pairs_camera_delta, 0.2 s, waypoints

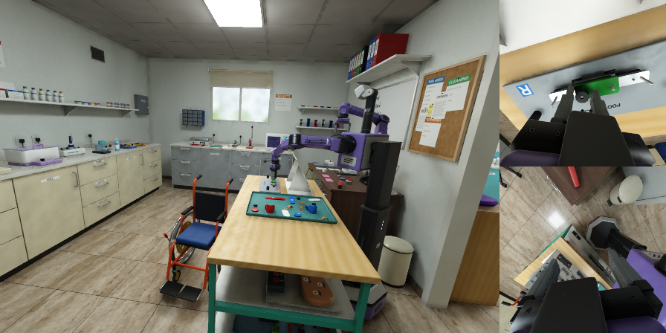R 810 -301 1832, -6 97 22, 81 17 -57, 94. L 204 95 1759, -5 97 22, -52 16 -84, 33. Base. Camera 523, 5 -97 -22

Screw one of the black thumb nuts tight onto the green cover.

R: position x=+0 y=+0 z=+0 | L: position x=+0 y=+0 z=+0 rotation rx=+1.9 ry=-38.0 rz=-8.6 | base forward=+0 left=+0 turn_left=+0.0
